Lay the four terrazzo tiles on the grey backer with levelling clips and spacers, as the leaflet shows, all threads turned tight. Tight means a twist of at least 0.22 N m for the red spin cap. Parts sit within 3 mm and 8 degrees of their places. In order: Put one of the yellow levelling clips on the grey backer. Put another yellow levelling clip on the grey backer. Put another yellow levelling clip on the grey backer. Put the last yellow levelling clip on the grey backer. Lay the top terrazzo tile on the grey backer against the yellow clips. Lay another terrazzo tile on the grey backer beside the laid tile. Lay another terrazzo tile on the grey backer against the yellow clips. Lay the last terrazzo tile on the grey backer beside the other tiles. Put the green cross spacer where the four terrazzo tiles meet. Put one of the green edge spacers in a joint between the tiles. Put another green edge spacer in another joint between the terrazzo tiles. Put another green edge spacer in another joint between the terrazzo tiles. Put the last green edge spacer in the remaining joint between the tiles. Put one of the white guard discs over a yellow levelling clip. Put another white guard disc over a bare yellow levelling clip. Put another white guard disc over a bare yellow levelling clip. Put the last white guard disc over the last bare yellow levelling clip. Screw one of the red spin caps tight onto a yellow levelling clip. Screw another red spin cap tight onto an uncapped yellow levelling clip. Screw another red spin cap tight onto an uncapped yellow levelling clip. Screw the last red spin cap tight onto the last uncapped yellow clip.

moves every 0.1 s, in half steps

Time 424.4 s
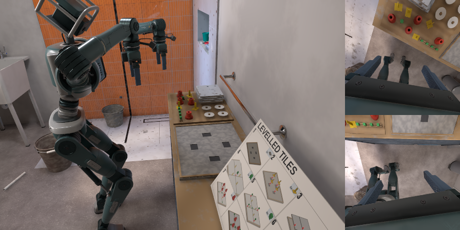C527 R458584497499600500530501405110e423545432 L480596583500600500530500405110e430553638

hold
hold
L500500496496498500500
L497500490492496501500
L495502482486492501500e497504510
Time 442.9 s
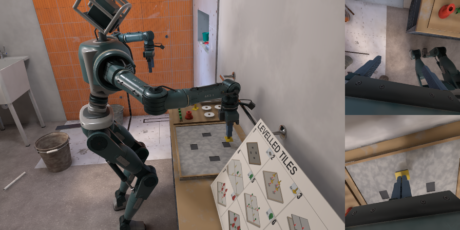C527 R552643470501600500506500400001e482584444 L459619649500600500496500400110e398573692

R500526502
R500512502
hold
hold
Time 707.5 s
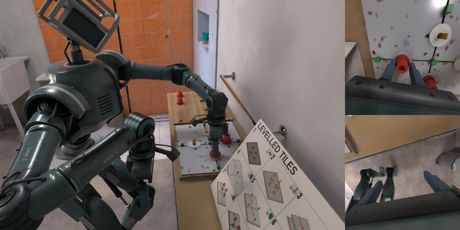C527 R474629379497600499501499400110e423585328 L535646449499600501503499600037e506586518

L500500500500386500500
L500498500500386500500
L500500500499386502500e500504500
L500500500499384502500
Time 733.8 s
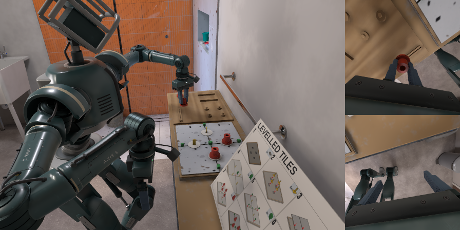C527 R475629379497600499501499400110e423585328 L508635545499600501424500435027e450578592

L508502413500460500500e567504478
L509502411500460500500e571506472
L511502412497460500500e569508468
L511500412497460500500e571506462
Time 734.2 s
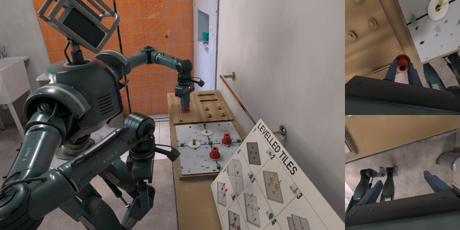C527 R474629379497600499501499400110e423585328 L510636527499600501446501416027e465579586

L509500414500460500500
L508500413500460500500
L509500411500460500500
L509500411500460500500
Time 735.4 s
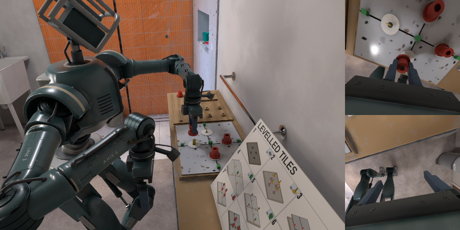C527 R474629379497600499501499400110e423585328 L515636474499600502527502404027e500583547

L503518475
L501518491500498500500
L501512498
hold
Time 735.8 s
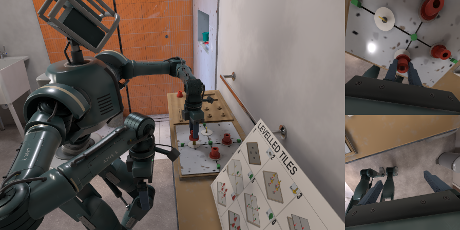C527 R474629379497600499501499400110e423585328 L516640470499600501531502405027e501585544

L499502502
hold
hold
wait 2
L500502503
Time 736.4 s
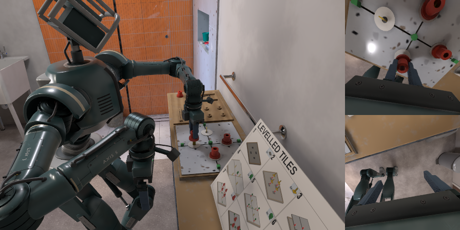C527 R474629379497600499501499400110e423585328 L515640471499600501531502405027e501585544

hold
hold
L500502500
L500506500
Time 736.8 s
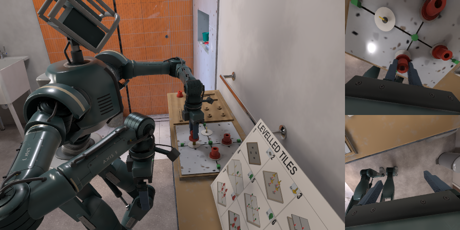C527 R474629379497600499501499400110e423585328 L516640471499600501531501405027e501585544

L500510500
L500512500
L501512498
L501510498
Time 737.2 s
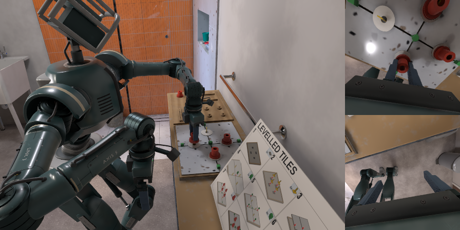C527 R474629379497600499501499400110e423585328 L516643471499600501531502405027e501586544

L500510500
L500510500
L500512500
L500512500
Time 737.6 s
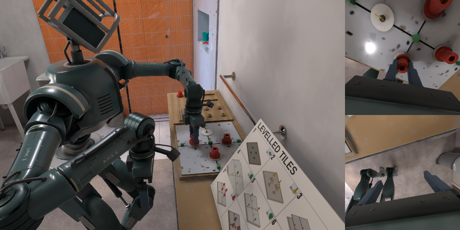C527 R474629379497600499501499400110e423585328 L516645471499600501531501405027e501587544

L500508500
L500500500
hold
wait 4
L500502500500508500500
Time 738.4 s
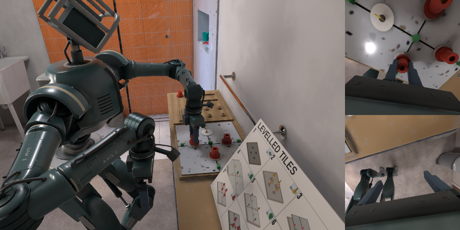C527 R474629379497600499501499400110e423585328 L516645471499600501531501405027e501588544

L500502500500522500500
L500502500500558500500
L500502500500592500500
L500502500500610500500
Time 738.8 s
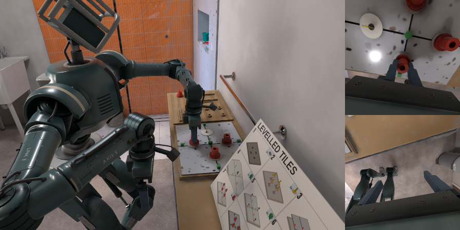C527 R474629379497600499501499400110e423585328 L516645471499600501493501400027e501587544

L500502500500616500500e502488501
L500502500500618500500
L500502500500616500500
L500502500500614500500
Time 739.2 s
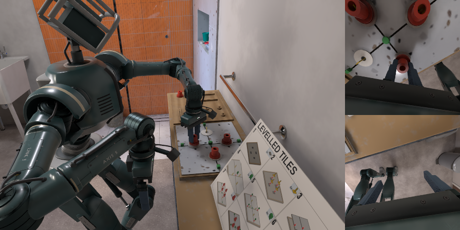C527 R474629379497600499501499400110e423585328 L516645471499600501422500438027e501586544

L500502500500616500500e500490503
L500502500500616500500
L500502500500616500500
L500502500500616500500
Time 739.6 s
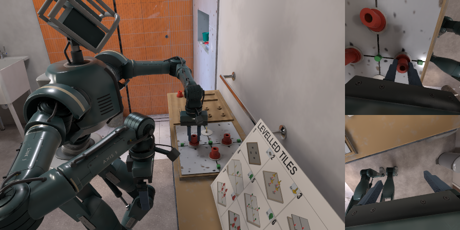C527 R474629379497600499501499400110e423585328 L516645471500600501401500516027e501584544

L500502500500618500500e501492498
L500502500500616500500
L499502502502616501500
L499502502502616501500
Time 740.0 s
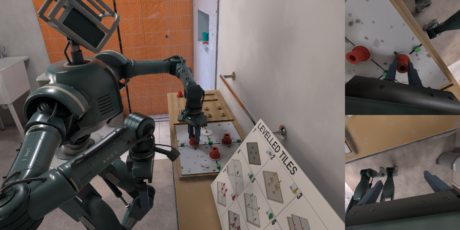C527 R474629379497600499501499400110e423585328 L516645471500600501446499584027e501583544

L499502502502618501500e501492498
L499502502500616500500
L499502502500616500500
L499502502502616501500e501494498
